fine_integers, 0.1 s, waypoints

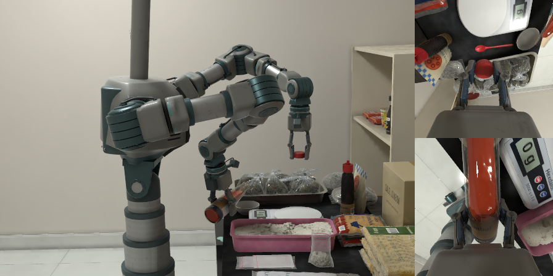R 230 122 55, 11 18 -98, 87 -49 1, 55. L 473 232 206, -1 0 -100, -99 15 1, 35. Base. Camera 406 -1497 627, -13 97 -20, 99 13 -4
22986,12229,5496,-26122,-15313,-2855,5466,47278,23172,20578,20389,-23791,-186,3491,0,0,0

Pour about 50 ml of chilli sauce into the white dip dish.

23026,12281,5679,-26069,-15273,-2974,4492,47270,23169,20603,20252,-23930,-224,2529,0,69,1
